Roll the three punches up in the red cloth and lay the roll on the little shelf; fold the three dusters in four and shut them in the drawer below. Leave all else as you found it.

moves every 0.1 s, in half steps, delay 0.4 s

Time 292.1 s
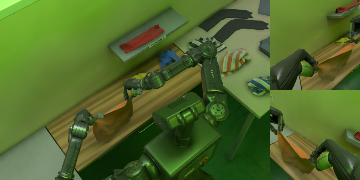C557 R470845466469593481424488564000t515532624i523547624m506545625r490543556l478541551e569808501 L429846433526595518545505411000t514462625i524452625m506451626r490457556l478458551e408831334

hold
hold
hold
hold
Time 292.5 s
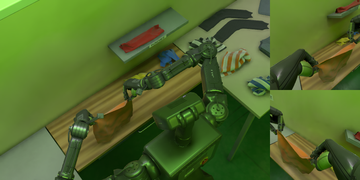C557 R470845466469593481424488564000t515532624i523547624m506545625r490543556l478541551e569808501 L429846433526595518545505411000t514462625i524452625m506451626r490457556l478458551e408831334

hold
hold
hold
R510498490497498496500 L509498489495502497500
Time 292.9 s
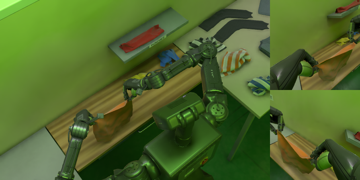C557 R470845466469593481424488564000t515532624i523547624m506545625r490543556l478541551e569808501 L429846433526595518545505411000t514462625i524452625m506451626r490457556l478458551e408831334

R518498480495496493500 L517498478490504497500
R522498473491494488500 L524496470487506495500
R525498468488494484500 L529496466483506493500
R526496466488492484500 L530498464482506492500
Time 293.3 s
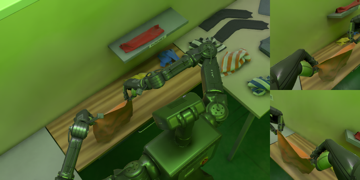C557 R471845465470593480423489563000t515532624i523547624m506545625r490543556l478541551e569808501 L429846432527595517544503410000t514462625i524452625m506451626r490457556l478458551e408831333

R529500466488492484500 L530502464483506490500
R530512464491494488500e498494499 L530516464486506492500
R531526462493496492500e498498499 L530532464491504495500
R527540469495496493500e497512501 L525544473494502499500
